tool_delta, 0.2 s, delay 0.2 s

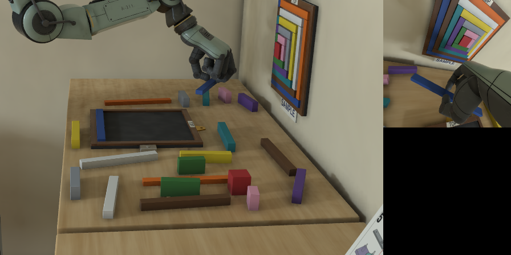R 78 439 1633, 5 99 12, 94 0 -35, 6, tips 23 37 129, 25 70 131, 8 54 76, -14 51 67. Base. Camera 542, 1 33 94, 100 -5 0

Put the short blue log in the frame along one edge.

R478431522494500549494t501508496i501492496m500499501r500500500 B500500500
